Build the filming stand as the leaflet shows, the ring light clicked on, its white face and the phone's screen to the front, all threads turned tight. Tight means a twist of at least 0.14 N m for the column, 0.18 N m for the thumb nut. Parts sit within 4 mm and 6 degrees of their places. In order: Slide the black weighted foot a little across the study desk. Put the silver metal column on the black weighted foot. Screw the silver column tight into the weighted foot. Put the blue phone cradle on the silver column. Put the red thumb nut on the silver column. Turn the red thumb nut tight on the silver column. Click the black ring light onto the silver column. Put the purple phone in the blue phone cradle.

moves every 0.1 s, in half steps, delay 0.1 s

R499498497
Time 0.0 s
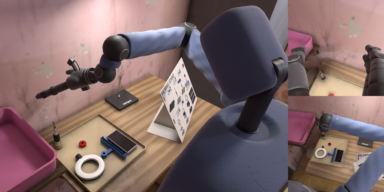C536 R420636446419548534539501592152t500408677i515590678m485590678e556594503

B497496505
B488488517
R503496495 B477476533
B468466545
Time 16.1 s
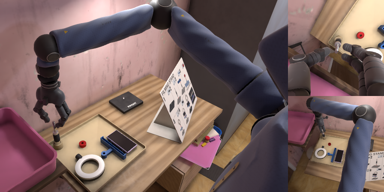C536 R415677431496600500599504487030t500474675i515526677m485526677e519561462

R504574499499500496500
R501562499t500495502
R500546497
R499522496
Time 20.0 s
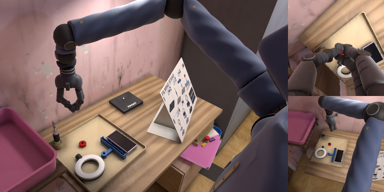C536 R430670452499600500599501515000t500495675i515505677m485505677e535551473

hold
hold
R500496497t500501500
Ri500499500
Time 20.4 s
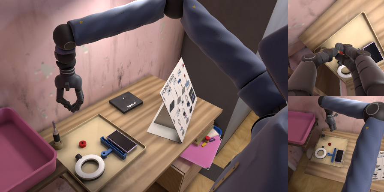C536 R430669452499600500599501515000t500493676i515507678m485507678e535551473

Rt500500499
Rt500500499
hold
Rt500501500m500499500
Ri500499499
Rt500502500
Rt500501500
hold
Ri500499500
hold
hold
Ri500499500
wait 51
R495494486505504511500t500498500i500502500m500502500
R489488472508508526500t500488501i500512501m500512501
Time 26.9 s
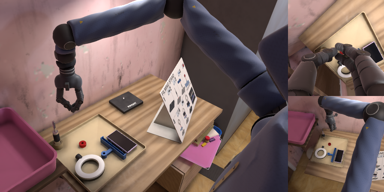C536 R429669451497600501599503514000t500493676i515506678m485507678e536551473

R484480455511514540500t500478500i500519500m500519500
R478474437511520548500t500473500i500526500m500526500
R471472419505524543500i500521500m500520500
R467474412498524530500m500513500e487504493
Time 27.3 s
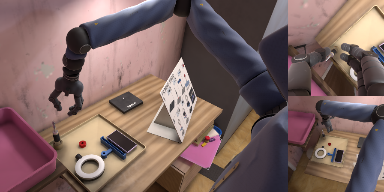C536 R425665442471595509596529504034t500470677i515526678m485527678e543550479

R464480432493520515500t500496500i500506500e473504481
R467484457493516507500
R480490483
hold
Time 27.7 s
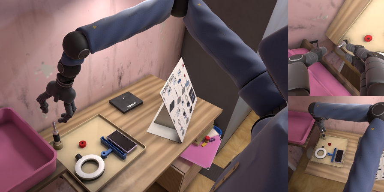C536 R417662430463592510592538489050t500463677i515536678m485535678e538550475

hold
R501496499500500500500
R500500497499500499500t500505500i500495500m500495500
R494512497496500487500i500494500m500494500
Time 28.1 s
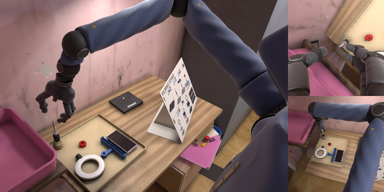C536 R418662430463592510592538489050t500463677i515536678m485535678e538550475

R490528498493500473500t500505500
R483544500489500460500t500501500i500499500m500499500
R483556500488500453500t500505499i500496499m500496499
R487564498489500460500t500503500i500497500m500498500
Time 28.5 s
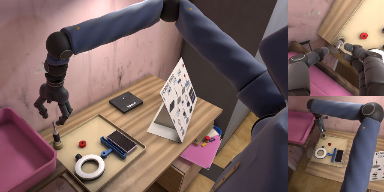C536 R415671431488599503598512488039t500469677i515530678m485530678e524556466

R493570496492500474500t500506499i500495499m500495499
R500574500497500489500t500500501i500499500m500500501
R503574500t500499500m500500501
R501560499m500501500e482540498
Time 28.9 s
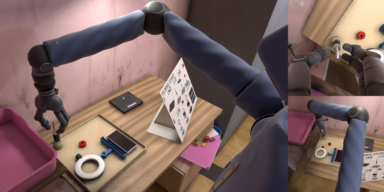C536 R415686431500600499599500487033t500472677i515527678m485528679e516566461

R500546497e486528497
R499522496
hold
hold
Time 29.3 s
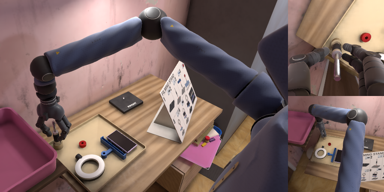C536 R415693430500600499599500487034t500471676i515527678m485528678e515569461

hold
Rt500505500i500495500m500495500
hold
hold
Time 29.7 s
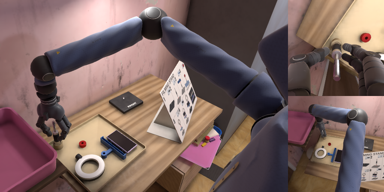C536 R415693430500600499599500487030t500473676i515526678m485526678e515569461

Rt500504500i500495500m500495500
Rt500504500i500495500m500495500
R500498497t500504500
Rt500504500i500495500m500495500
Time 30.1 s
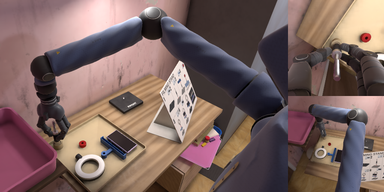C536 R415693430500600499599500487019t500478676i515519678m485520678e515569461

Rt500499500i500499500m500495500
Rt500499500
Rt500501500i500499500m500499500
Rt500510497i500493498m500496498
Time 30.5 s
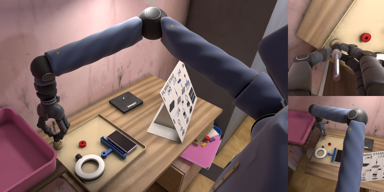C536 R415693430500600499599500487017t500478677i515519678m485516678e515569461

Rt500515495i500489496m500491496
Ri500489496m500490496
Rt500513495i500488496m500490496
hold
Rt500513495m500490496
hold
Rt500514494i500488495
Ri500487495m500489496
R501496496t500515494
R500496494
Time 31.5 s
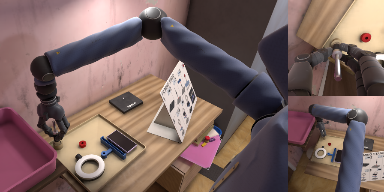C536 R415693430500600499599500487013t500481676i515517678m485515677e515569461

hold
Rt500516494i500486495
Rm500488496
Rt500516493i500485494m500488495
Rt500517493
R501492499m500487495
R501470499i500484494
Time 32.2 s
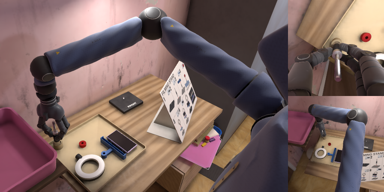C536 R415693430500600499599500487012t500481676i515517678m485515677e515569461

R501440499t500518492
R507408504500498500500
R515394516500492500500
R538416547500482500500
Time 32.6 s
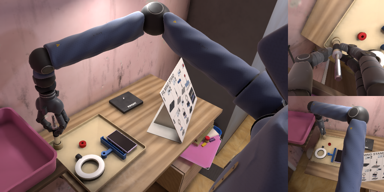C536 R415679431499600499599501488012t500481676i515517678m485515677e519560462

R558448577500470497500
R571474596500464497500e567466549
R571484596500462500500e570470549
R574488599500462500500
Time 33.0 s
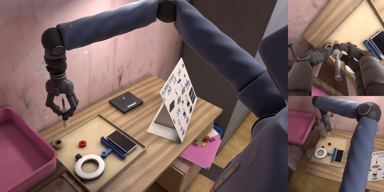C536 R428670448500600499599500510012t500481676i515517678m485515677e534551472

R574490596501462499500
R574492596501462499500
R574494596501462499500
R572498597500462500500e567488538
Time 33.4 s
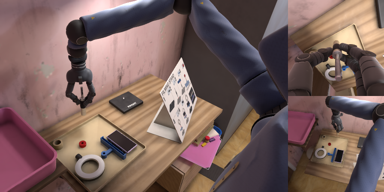C536 R443668469500600499593500537012t500481676i515517678m485515677e550547482

R574500596500462500500e569504545
R574502599501462499500e570520549
R575506597501462499500
R574508596501464499500e563518539
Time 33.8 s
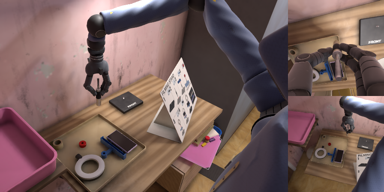C536 R458669490500600499579501561012t500481676i515517678m485515677e566548491

R572508594501462499500e563528542
R572512594501462499500
R571514596503464500500
R568518593503464500500e557536533
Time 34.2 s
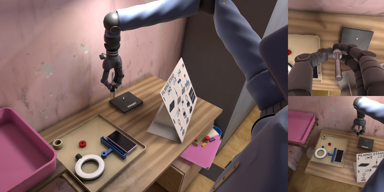C536 R472672508500600499562501578012t500481676i515517678m485515677e576551497

R562528582501468499500e546546533
R542540552500480500500e522540523
R517540523501490499500
R503528500
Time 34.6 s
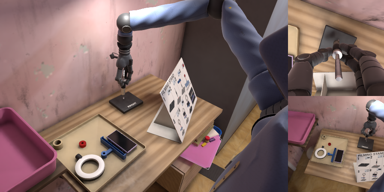C536 R484680525500600499543501590012t500482676i515517678m485515677e586558504

hold
R501496496
hold
hold
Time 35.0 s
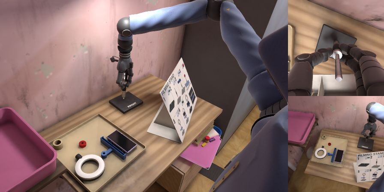C536 R484682526501600500542500591012t500482676i515517678m485515677e586559504

R500502500500500503500
R500508503
R503512503
R500512500
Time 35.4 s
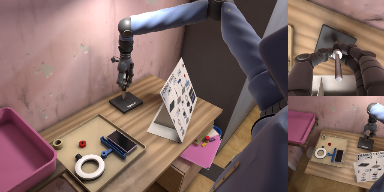C536 R485684526499600500542501591012t500482676i515517678m485515677e587560504

hold
R500500497
hold
hold
R499502496t500515494i500485494m500489496
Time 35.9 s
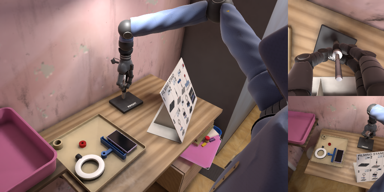C536 R485686527499600500542501591012t500482676i515517678m485515677e587561505

R499506496500504500500t500514494i500486494m500491496
R499504496500518500500t500513495i500487495m500491497
R501500496500538500500t500512495i500488495m500493497
R501500496500564500500i500488496m500493498
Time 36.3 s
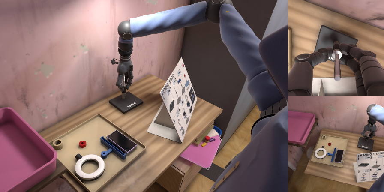C536 R484687526499600500550501587012t500481676i515517678m485515677e587563505

R500500497500584500500
R500500497500596500500t500511496i500489496m500494498
R503500497500600500500
R503500497500600500500
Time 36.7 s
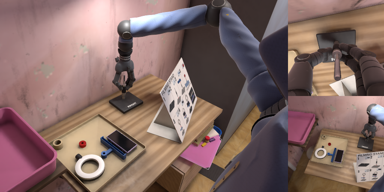C536 R484687526499600500590501543013t500481676i515517678m485515677e588569508

R503500497500602500500
R503500497500602500500
R503500497500602500500
R503500497499604499500
